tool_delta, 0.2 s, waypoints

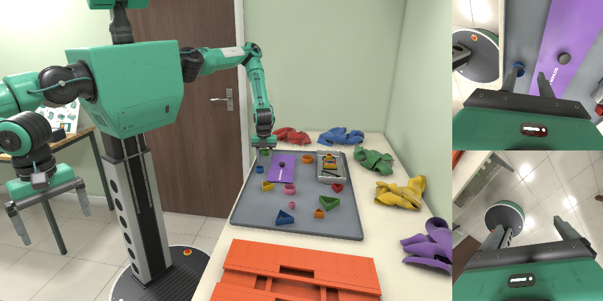R -391 359 499, 0 100 0, -69 0 -73, 110. L 141 575 1204, 1 100 -1, 96 -1 -27, 45. Base. Camera 640, -3 39 92, 100 7 0

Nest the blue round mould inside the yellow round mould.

R500500500 L490481508500500500500 B500500500
